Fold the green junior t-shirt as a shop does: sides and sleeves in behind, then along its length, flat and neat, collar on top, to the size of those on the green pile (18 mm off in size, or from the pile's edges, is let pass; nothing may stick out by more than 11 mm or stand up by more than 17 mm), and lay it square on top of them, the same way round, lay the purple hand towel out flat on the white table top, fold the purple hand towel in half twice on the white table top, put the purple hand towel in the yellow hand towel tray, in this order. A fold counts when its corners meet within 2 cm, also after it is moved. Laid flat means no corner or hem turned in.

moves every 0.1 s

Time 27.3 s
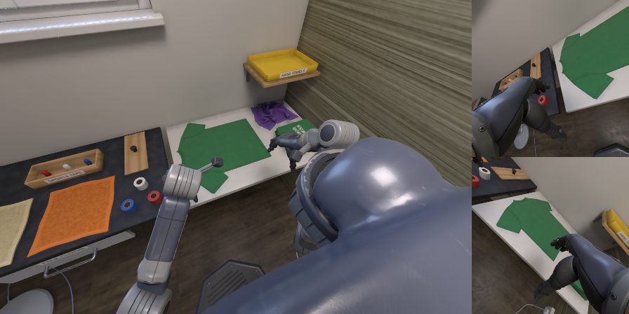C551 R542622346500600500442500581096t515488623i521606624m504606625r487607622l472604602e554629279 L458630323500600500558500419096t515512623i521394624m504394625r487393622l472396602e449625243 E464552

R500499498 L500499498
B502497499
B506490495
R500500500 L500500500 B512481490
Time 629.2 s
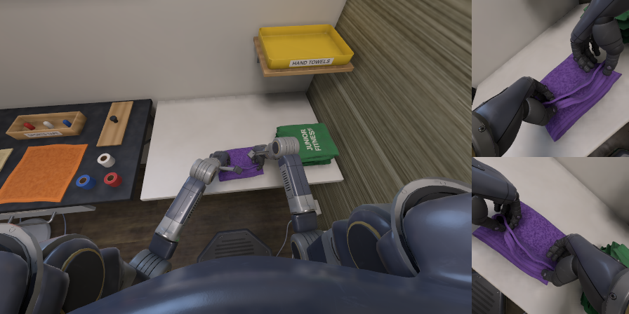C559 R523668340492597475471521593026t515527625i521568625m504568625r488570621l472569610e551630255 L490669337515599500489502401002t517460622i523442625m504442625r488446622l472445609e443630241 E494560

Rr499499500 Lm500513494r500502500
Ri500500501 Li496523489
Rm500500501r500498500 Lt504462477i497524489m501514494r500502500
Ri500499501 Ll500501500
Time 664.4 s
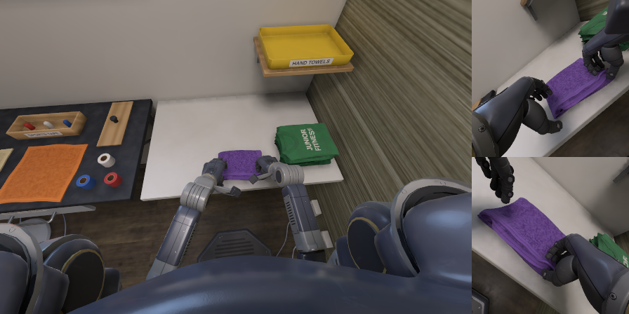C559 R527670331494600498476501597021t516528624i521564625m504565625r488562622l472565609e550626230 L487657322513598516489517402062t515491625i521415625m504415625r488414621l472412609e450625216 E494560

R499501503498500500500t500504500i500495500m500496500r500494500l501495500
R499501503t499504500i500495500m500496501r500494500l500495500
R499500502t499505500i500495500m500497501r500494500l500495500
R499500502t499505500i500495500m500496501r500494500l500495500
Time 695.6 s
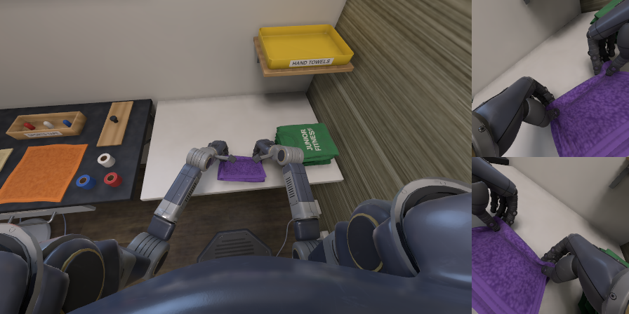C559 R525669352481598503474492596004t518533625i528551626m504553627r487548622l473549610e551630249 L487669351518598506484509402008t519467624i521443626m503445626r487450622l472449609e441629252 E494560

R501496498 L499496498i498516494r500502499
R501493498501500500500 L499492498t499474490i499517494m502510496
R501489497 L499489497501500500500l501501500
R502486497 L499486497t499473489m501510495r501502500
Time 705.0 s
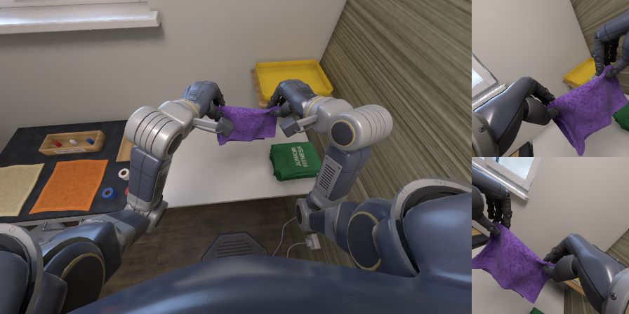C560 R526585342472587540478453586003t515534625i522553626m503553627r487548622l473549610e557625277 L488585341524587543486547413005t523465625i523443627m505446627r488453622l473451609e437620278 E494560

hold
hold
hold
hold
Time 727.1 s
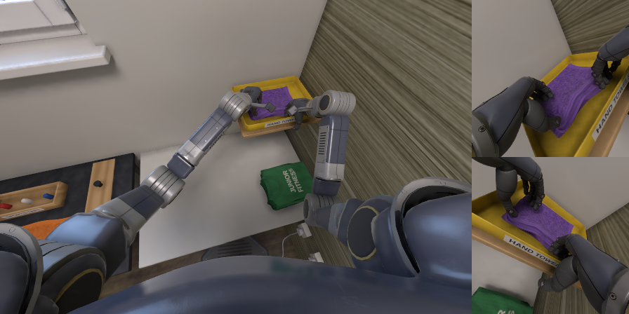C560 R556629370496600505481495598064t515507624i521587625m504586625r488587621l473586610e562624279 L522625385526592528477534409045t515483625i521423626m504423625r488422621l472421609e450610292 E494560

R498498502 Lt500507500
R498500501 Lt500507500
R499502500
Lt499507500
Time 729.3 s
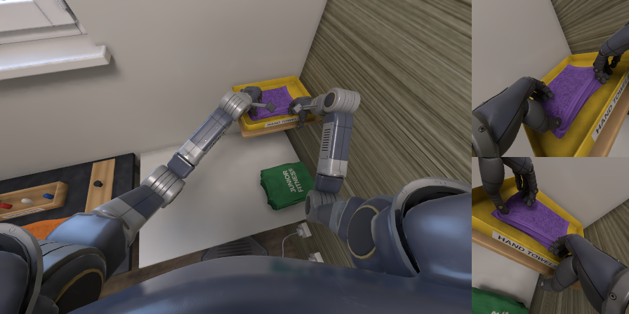C560 R560630372496600505481494598064t515507624i521586625m504587626r488587621l473586610e564623281 L522625385527592528477534409046t515484625i521423626m504423625r488422621l472421609e450610293 E494560

R499494499
R499491500m500499499 Lt497505500
R499488499m500500499
R499487499m501501500 Lt498504501
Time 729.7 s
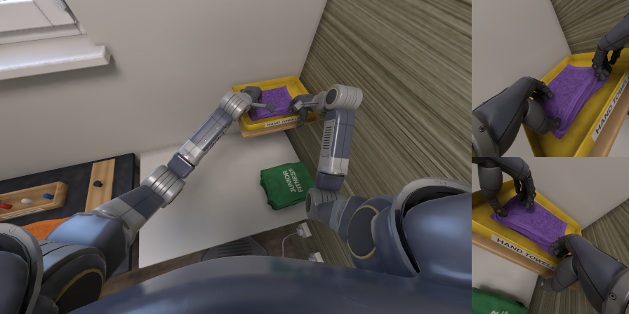C560 R560627372496600505481495598064t515507624i521586625m503586625r488587621l473586610e564622283 L522625385527592528477534409047t515485624i521423626m504423625r488422621l472421609e450610293 E494560

R499485499500499500500
R499485500
R500485502500498501500
R501486504 Lt498504500
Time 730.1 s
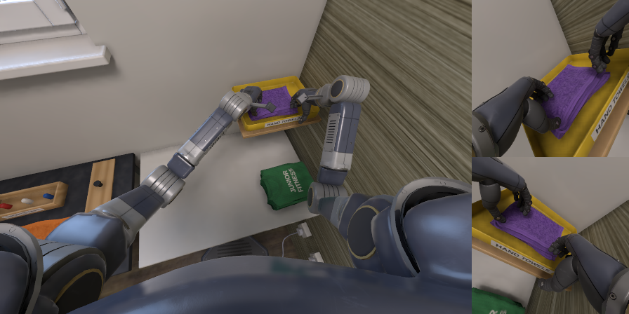C560 R560620373495600505480494598065t515507624i521586625m504587625r488587621l473586610e566620287 L522625385527592528477534409046t515484624i521423626m504423625r488422621l472421609e450610293 E494560

R502487504
R501489504500499500500
R501490504500498501500
R500494502 Lt499503500
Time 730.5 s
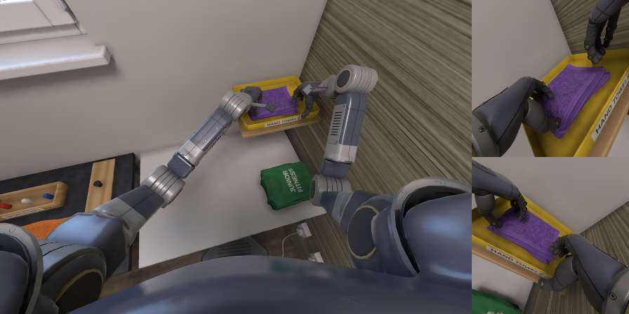C560 R561616375494600504478494597065t515507624i521586625m504587625r488587621l473586610e567617291 L522625385527592528477534409046t515484624i521423626m504423625r488422621l472421609e450610293 E494560

R500497500
hold
hold
Lt499503501
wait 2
R499500500
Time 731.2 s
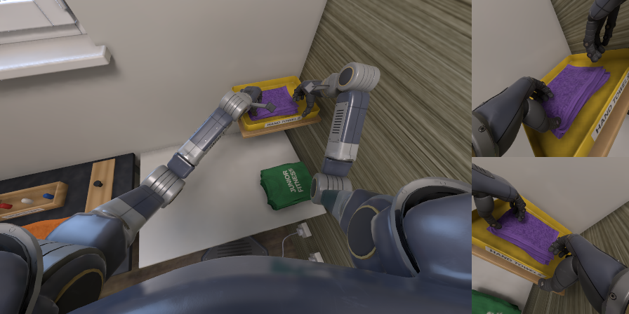C560 R562615376493600504478494597065t515507624i521586625m504587625r488587621l473586610e568617292 L522625385526592528477534409046t515484625i521423626m504423625r488422621l472421609e450610293 E494560

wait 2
Lt499503500
hold
Lt499497500i500505500m500504500r500504500l500505500
R498501498 L499498499t500488500i500512500m500512500r500512500l500511500
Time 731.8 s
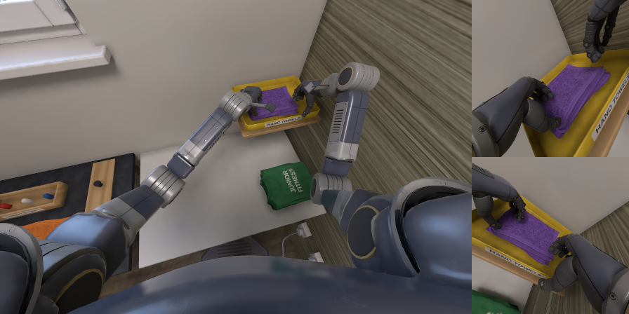C560 R562615376493600504477494597065t515507624i521586625m504587625r488587621l473586610e568617292 L522625385526592528477534409042t515482625i521426626m504425625r488424621l472423609e450610293 E494560

R498502496500501499500 L499493499t500493499i500503499m500501500r500506500l500505500
R497503495 L499490500t500498500i500503500m500502500r500502500l501502500
R497504494 L498488501t500498500i500501500m500502500r500504500l501504500
R497504494500501500500 L498489502499499500500t501490498i500508499m500506499r500507500l500507500
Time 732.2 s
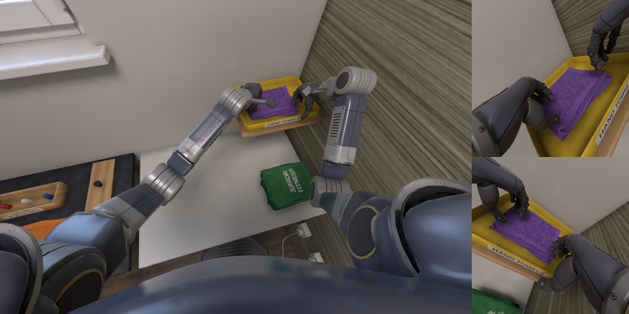C560 R561617374494600504479495598065t515507624i521586625m504587625r488587621l473586610e567618289 L522621386526592528477534409030t515476625i521431626m504430625r488432622l473430609e450609293 E494560

R497505494500501499500 L498491504497498500500t500497500i500503500m500503500r500503500l500503500
R497506494500501499500 L497493507496498501500t500496499i500502500m500501500r500504500l500503500
R498507495 L496494509495498501500t501489497i499505499m500503499l500502500
R499507497500501500500 L497495511494497501500t500498500i500502500m500501500
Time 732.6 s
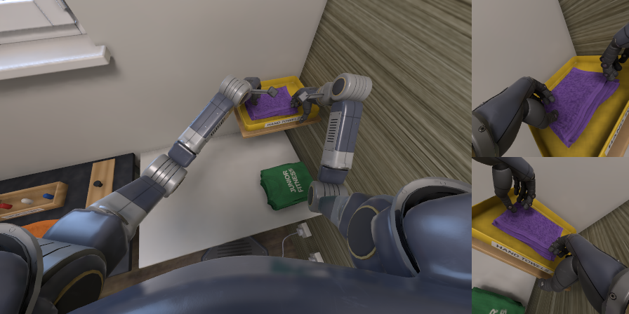C560 R560620372495600504480495598065t515507624i521586625m504587625r488587621l473586610e566620287 L521618390524595522480527406015t516466623i521437625m504434625r488437622l472435609e452604298 E494560

R499507497 L496497512493496501500t500492498i500505499m500503499r500498500l500498500
R499508497500501499500 L495499514493497501500t499507502i500497501m500500501r500497500
R499508497 L495501514494497501500
R499508498501500500500 L494504514494497501500m500500501
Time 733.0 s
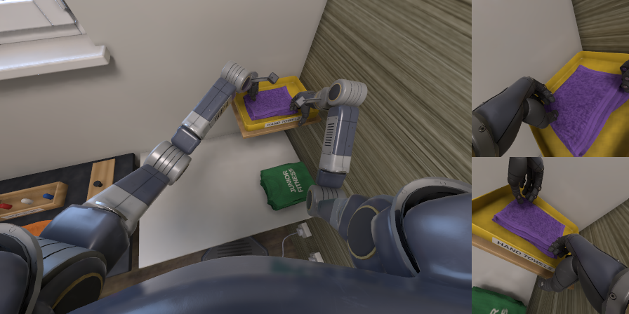C560 R560624372496600504481495598065t515507624i521586625m504587625r488587621l473586610e564621284 L519619396522597513485516403020t515470624i521435625m504434625r488435622l472433609e456596303 E494560

R499508498 L493507513494497501500
R499507498 L495508510495498501500
R500506499 L497509505497498501500
R500506499 L498509501
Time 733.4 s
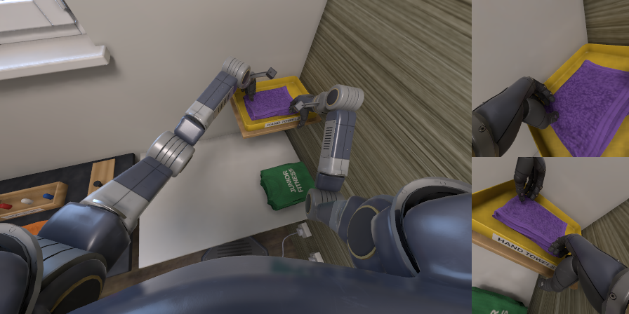C560 R560627372496600505481495598065t515507624i521586625m504587625r488587621l473586610e564622282 L517623400520598507488509401021t515471624i521435626m504435625r488434622l472432609e459590306 E494560

R499506498 L498510499500500500500
R498505498 L498511498
R498503499 L498510498
R499502499 L499506498
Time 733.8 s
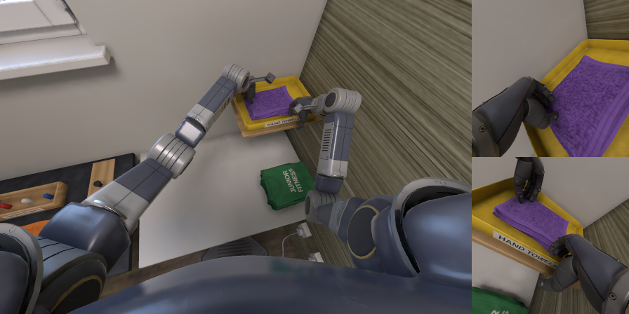C560 R560629372496600505481494598065t515507624i521587625m504587625r488587621l473586610e563623281 L517627400520598507487510401021t515471624i521435626m504435625r488434622l472432609e459591306 E494560

Lm500499500
Rm500499500 Lt500501500i501500500
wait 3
R500500500m499499500 Lt500501501
R501500501
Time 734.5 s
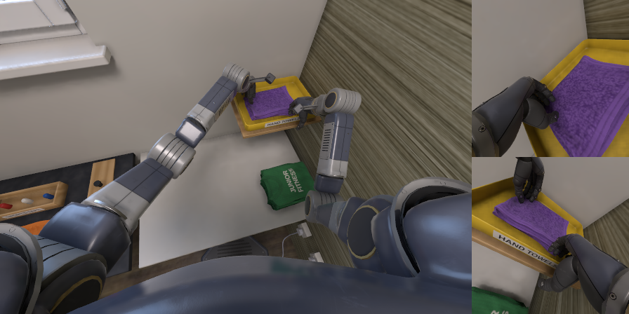C560 R561630372495600505481494598064t515507624i521587625m504587625r488587621l473586610e563623281 L518627400520598507487510401021t515471624i521435625m504435625r488434622l472432609e460591306 E494560

R502500501 Lt500502501
R503500501 Li499499500m500499501
R503500501
R503500501i501500500
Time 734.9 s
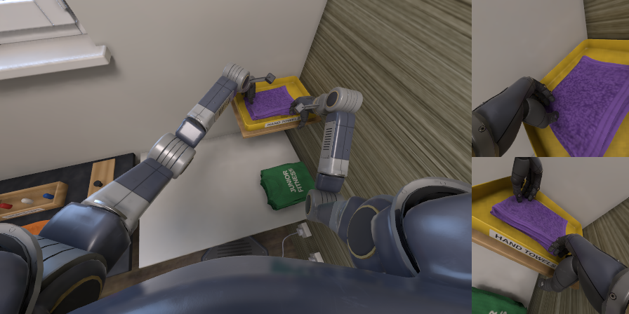C560 R562630373495600505481494598064t515507624i521587625m504586625r488587621l473586610e564623281 L518627400520598507487510401021t515471625i521435625m504435625r488434622l472432609e460591306 E494560

R502500501
R502500501
R502500501m501500500 Lt499502500r499500500
R502500501i499500500 Lm500498501
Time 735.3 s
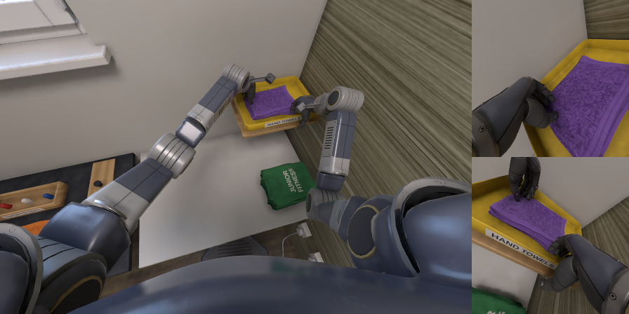C560 R563630374495600505481494598064t515507624i522586625m504586625r488587621l473586610e564622282 L518627400520598507487510401021t515471625i521435625m504435625r487434622l472432609e460591306 E494560

R502500501 Li501500500
R502500501 Lt499503500m500498500
hold
Lr501499500
Rm499500500
Ri499500500
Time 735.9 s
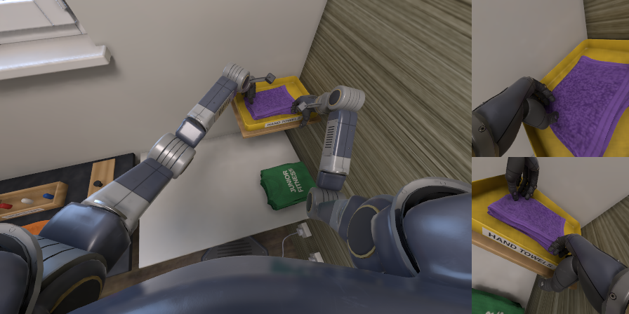C560 R564630374495600505481494598064t515507624i521587625m504586625r488587621l473586610e565622283 L518627400520598507487510401022t515472624i521435625m504435625r488434622l472432609e460591306 E494560

R500499499 Lt500508500i500495500m500493501r500495500l500495500
R500497499 Lt500512500i500490499m500489500r500491500l500492500
R500494498 Lt500513500i499489499m500488500r500490500
R499491498 Lt499512501i499492500m500491501r500494500
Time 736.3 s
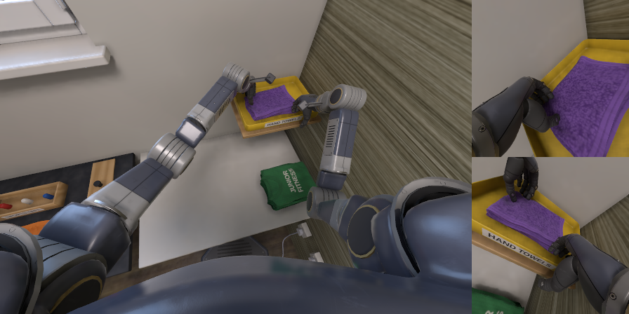C560 R564628374495600505481494598064t515507624i521587625m504586625r488587621l473586610e565622283 L518627400520598507487510401039t516479624i521425624m504424625r488425622l472425609e460591306 E494560

R499489498 L498501498t499510501m500495501r500499500
R498488498 L498497497t500497500i500501500m500501500r500505500l500502500
R498488499500499500500 L498492497t500485498i500507500m500506499
R498488500500498500500 L498488498t501475494i500512498m500509498
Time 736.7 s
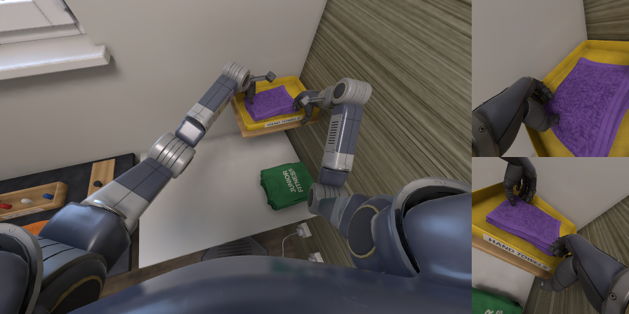C560 R564623374495600505480494598064t515507624i521587625m504586625r488587621l473586610e566621285 L517625400520598506487509401032t516473623i521427625m504425625r488428622l472426609e459591306 E494560

R499487501500498501500 L499485498t502475493i500512498m500508498
R499488502499498501500 L500486495501499500500t501488497i500507499m500505499r500503500l500503500
R498488503500498500500 L500487492502499500500t499520505i501493502m500497501r500498500l500498500
R497489503500497500500 L501488486504498500500t498524506r500497500
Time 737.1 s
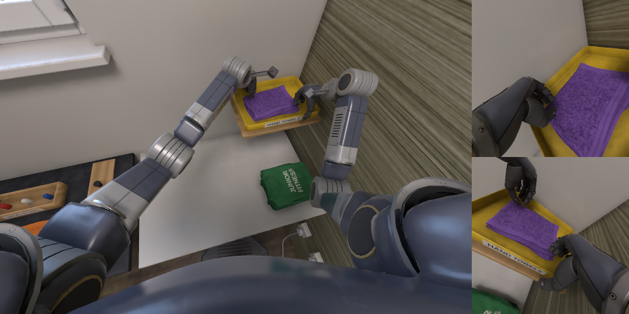C560 R563618375494600504477495597064t515507624i521587625m504586625r488587621l473586610e567618289 L518619398520598509489511401021t516466622i521432625m504429624r488429622l472427609e458591306 E494560

R497490502 L502488481505498500500e492512495
R497491502500498501500 L503492478504498501500
R497493502 L503495479504498501500
R499496501 L504497481503499500500
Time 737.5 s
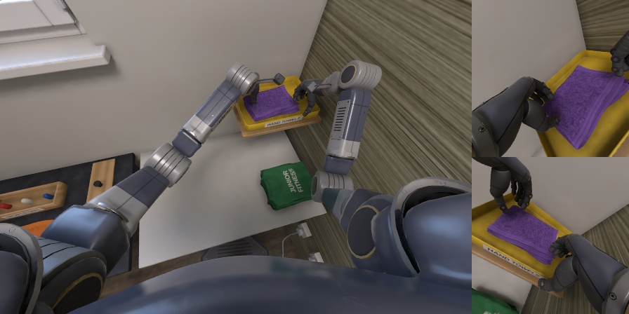C560 R563615377493600504474495596064t515507624i521587625m504586625r488587621l473586610e568616292 L520616390518597517492518402037t515479624i521428625m504427625r488426622l472425609e456598302 E494560

L504498482502499500500
L503499483501498500500
L503499484501498500500
L503499486501499500500
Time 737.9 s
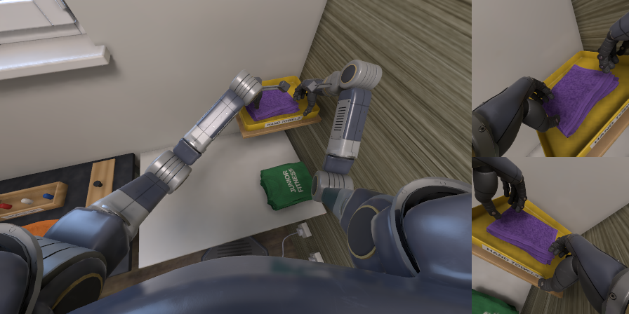C560 R563615377493600504474495597064t515507624i521587625m504586625r488587621l473586610e568616293 L521616383518596519494520402037t515479624i521428625m504427625r488426622l472425609e455602299 E494560

L502499489
L500499493501500500500
hold
hold
hold
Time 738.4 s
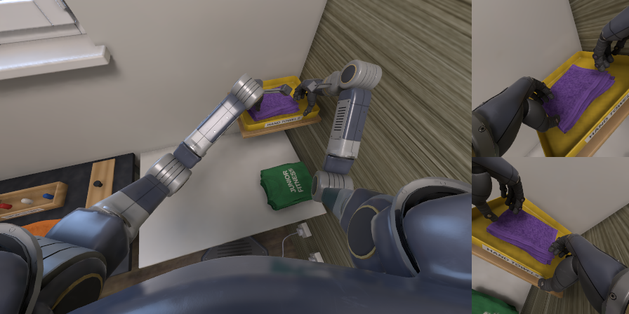C560 R563615377493600504474495597064t515507624i521587625m504586625r488587621l473586610e568616293 L522616381518596520495521402037t515479624i521428625m504427625r488426622l472425609e455603298 E494560

hold
hold
hold
R499498498
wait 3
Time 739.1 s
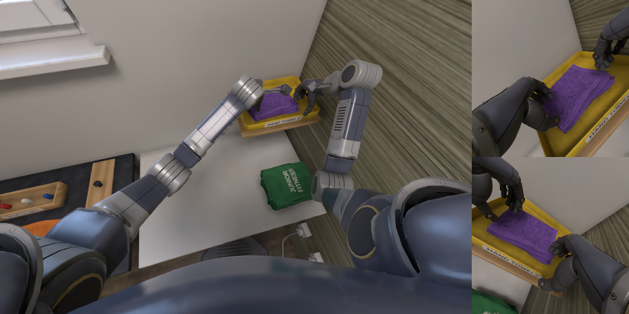C560 R563615377493600504474495597064t515507624i521587625m504586625r488587621l473586610e568616293 L522616381518596520494521402037t515479624i521428625m504427625r488426622l472425609e455603298 E494560

R499499503499500499500t500509500i500492500m500492500r500492500l500496499 L500499497498499499500t500497500i500501500r500502500l500502500
R499499508498500498500t500512500i500488500m500488500r500488500l500493499 L500499496496498499500t501490499i499505499m500502500
R500500511498500498500t500512500i500488500m500488500r500488500l500493499 L500500496495498499500t500497500i500502500m500500501
R500500512497500498500t501500500i501500500m501500500r500494500l499495499 L500500496494498499500t501491498i500505499m500503500
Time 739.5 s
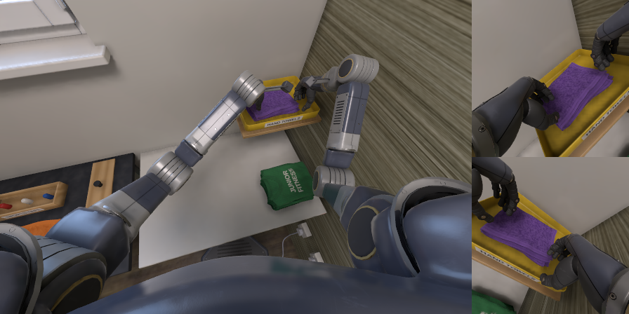C560 R563615381496600501474498597041t515518624i521575625m504575625r488575622l473579609e569613296 L522616380519597514497515401029t516473624i521431625m504428625r488428622l472427609e456602299 E494560

R500500513496500498500t501506499i500497499m500499499r500495500l499494500 L500501495493497499500t499504500i500498500m500501500
R499501513496500498500t500501500i500496500m500496500l500497500 L500501495492497499500t499505501
R499501513497500497500t500504500i500495500m500495500l500497500 L500502494492497498500t499506501i500497501
R500502512496500497500t500503500i500497500m500496500 L500502495492497498500
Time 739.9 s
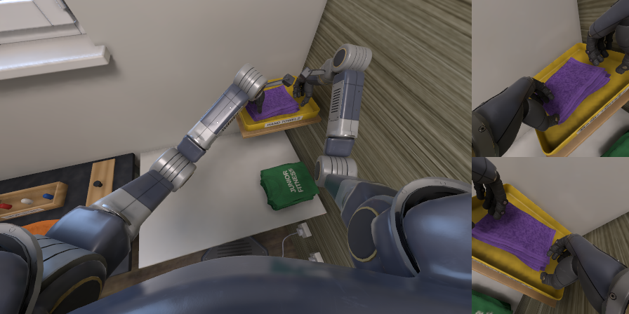C560 R564616387499600494474506596036t515520624i521572625m504572625r488571621l472574609e569608302 L523617378521598504502503400033t515477624i521429625m504429625r488428622l472427609e458600300 E494560

R500505510496500498500t500510499i500496500 L500504495491497499500
R500509509496500499500t500502500i500499500m500499500 L500504495491496499500
R500512507496500499500t500506499i500496500m500498500 L500505495492497498500
R500513505497500498500t500496500i500501500m500500501 L500506495493497499500
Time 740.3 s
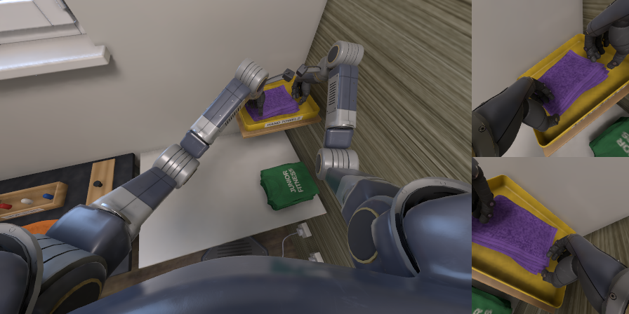C560 R564621391501599487474513596028t515527624i521569625m504570625r488571621l472574609e569604306 L523620376523597492507490401033t515477624i521429626m504429625r488428622l472427609e461597301 E494560

R499513502498500499500 L500508495495498499500
R498511499t500496501m500501500 L500510495
R498509498 L499512496499500500500
R499507498 L499511497
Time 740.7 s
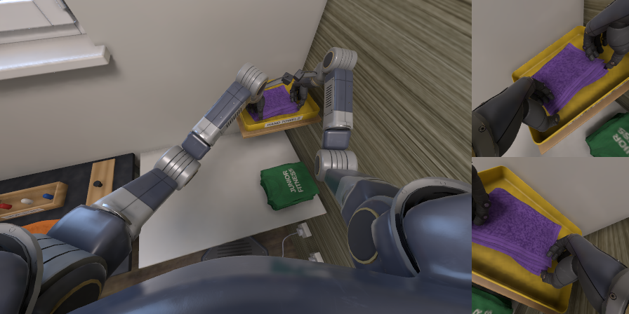C560 R564626391502599486474514596033t515523624i521570625m504571625r488571621l472574609e569605305 L524624374523597488508486401033t515477624i521429626m504429625r488428622l472427609e462598301 E494560

R499504498 L499507497
L499503498
R499500498501500500500 L499501500502500500500
R499501498502500500500i501501500 L498501502503500500500
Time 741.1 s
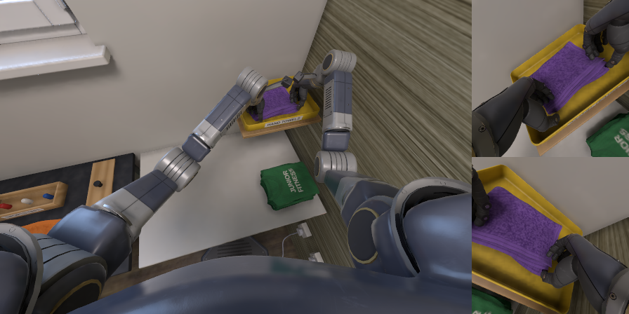C560 R564626392502599487474513596033t515523624i521570625m504571625r488571621l472574609e569606304 L524626375523597490508488401033t515477624i521429626m504430625r488429622l472427609e462599300 E494560

R500501498502500500500 L497501502504501500500
R500501498503500501500 L497501502504501500500m500499501
R499500498504500501500i500501501 L497501503505501500500
R499500498504500501500 L497502503506500501500
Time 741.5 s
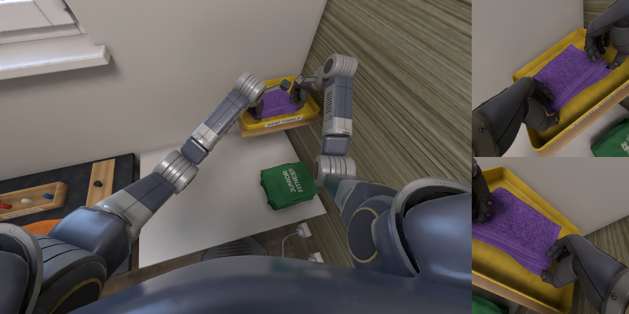C560 R564627392500600492474507596033t515523624i521571625m504571625r488571621l472574609e568608302 L523626377523597497507495400032t515477624i521429625m504430625r488429622l472427609e460601299 E494560

R499501498504500501500 L498502502507500501500
R499501498505500501500 L498502502508501500500m500498501
R499501498505500501500 L497502502509501500500m499497501e491507496
R499502498505500501500 L497502501509501500500
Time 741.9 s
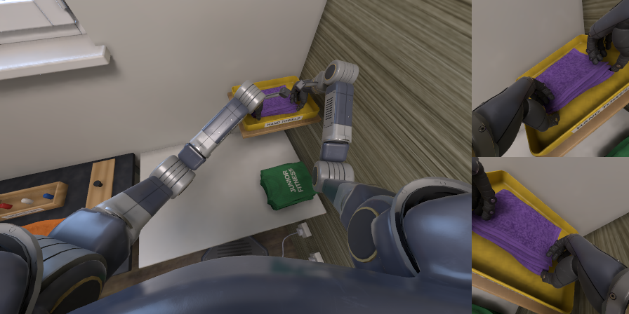C560 R564627391499600500474500597033t515523624i521570626m504571625r488571621l472574609e568611299 L523627378522597509506508400032t515477624i521429625m504430625r488428622l472427609e457604297 E494560

R499502498506500502500 L498502499509501500500
R500502498506500502500i500502500 L499502498509500500500
L499502498
R499500499501500500500 L499501498502500500500m500497501
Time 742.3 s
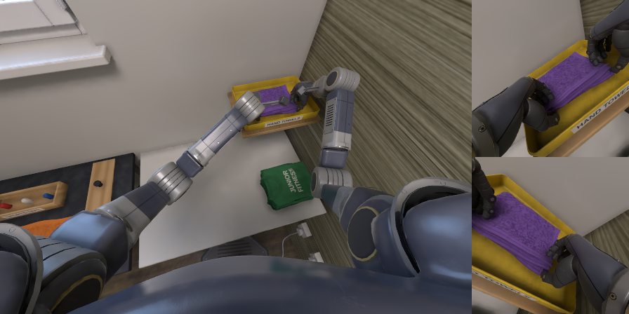C559 R564628391496600506474493596033t515523624i521571625m504571625r488571621l472574609e567614296 L523627379522596518505518402033t515477624i521429626m504429625r488428622l472427609e455608294 E494560

hold
Li499500499
hold
R499501499500500499500
R499502498500500498500 Li500500501
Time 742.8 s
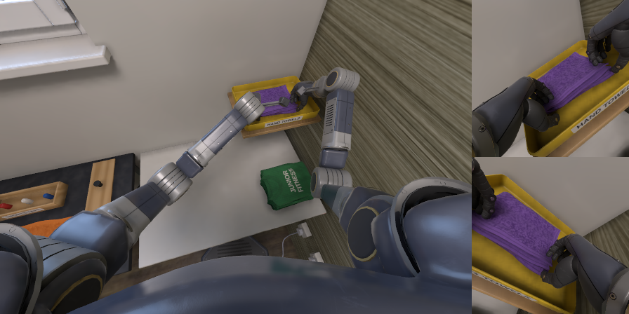C560 R564628391497600507474493596033t515523624i521571625m504571625r488571621l472574609e567614295 L523627378522596519505518402033t515477624i520429625m504429625r488428622l472427609e455608294 E494560

R499502498500500497500 Li501500501m501498501
R499502498
R499502499500500499500i499501500e503500498 Lm500499501
R499502499500500499500
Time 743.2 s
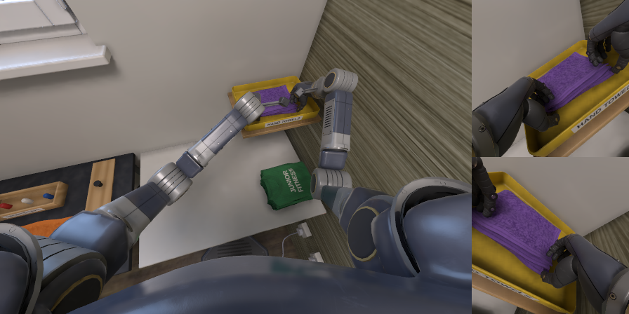C560 R564628391499600507474493596034t515523624i521571625m504571625r488571621l472574609e568614295 L523627378522596519505518402033t515477624i521429626m505428626r488428622l472427609e455608294 E494560

Lm500499500
Lm500499500
hold
Ri500500501
R500502499500500500500
R501502499502497501500i501500501
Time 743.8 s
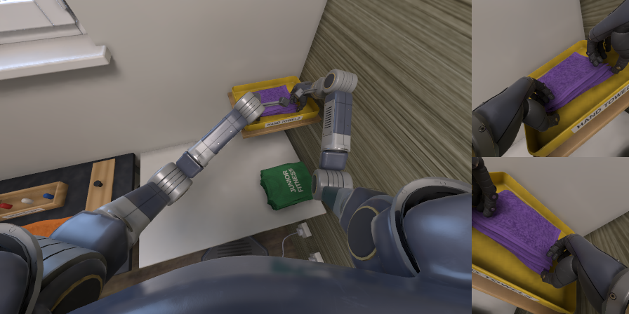C559 R564628391499600509473492596033t515523624i520571626m504571625r488571621l472574609e568615295 L523628378522596519505518402033t515477624i521429626m504428625r488428622l472427609e455608294 E494560

R501503499504495501500 Lm499500500
R501503499503497500500i501501500
R500502499501499500500
hold
